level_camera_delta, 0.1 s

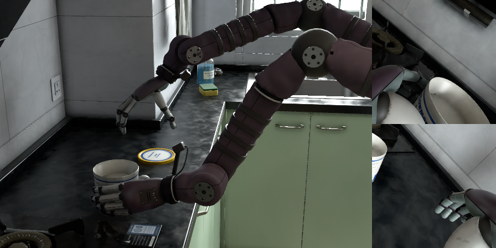R -112 491 1415, -2 100 -4, -97 -3 -25, 114, tips 15 -31 134, 21 115 137, 4 115 137, -12 116 133, -29 116 115. L -170 547 1154, -56 31 77, 81 0 58, 101, tips 15 19 139, 21 -97 141, 4 -96 141, -12 -95 136, -28 -93 121. Camera 611, 0 32 95, 100 1 0

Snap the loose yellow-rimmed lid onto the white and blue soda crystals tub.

R512531551500500499500t500500500i500500500m500500500r500500500l500502499 L500500500500500500485t498482504i500517500m500510499r500505500l500500500
